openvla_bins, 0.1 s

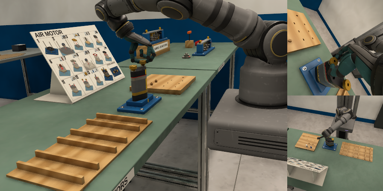R -2 -110 948, 5 95 30, 100 -3 -9, 11, tips 14 22 91, 15 54 92, 6 37 53. Base. Camera 306, -5 -96 -29

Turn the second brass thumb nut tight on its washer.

128 128 128 128 123 126 33 128 126 129 128 131 129 128 128 128 128 128 128
